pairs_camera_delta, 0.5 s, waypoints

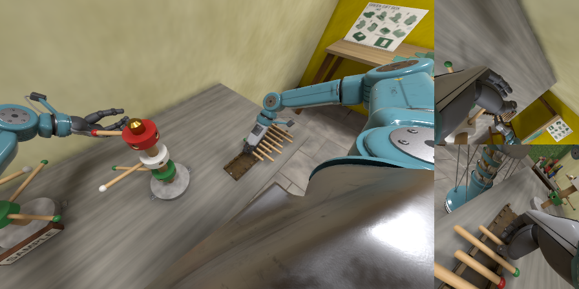R 162 22 659, 8 55 83, -74 59 -32, 18, tips 15 30 124, 21 63 126, 4 63 125. L -327 -98 500, 75 -53 40, 2 -58 -81, 20, tips 15 -29 124, 21 -64 126, 4 -64 125. Base. Head -36 53. Camera 582, 0 -60 -80

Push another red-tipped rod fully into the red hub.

R: position x=+1 y=+8 z=+9 rotation rx=+0.0 ry=+0.0 rz=-0.1 grip=+1 thumb thumb_x=+0 thumb_y=+0 thumb_z=+0 index index_x=+0 index_y=+0 index_z=+0 middle middle_x=+0 middle_y=+0 middle_z=+0 | L: position x=+0 y=+0 z=+0 rotation rx=-0.2 ry=+0.1 rz=-0.1 grip=+1 thumb thumb_x=+0 thumb_y=+0 thumb_z=+0 index index_x=+0 index_y=+0 index_z=+0 middle middle_x=+0 middle_y=+0 middle_z=+0 | base forward=+0 left=+0 turn_left=+0.0
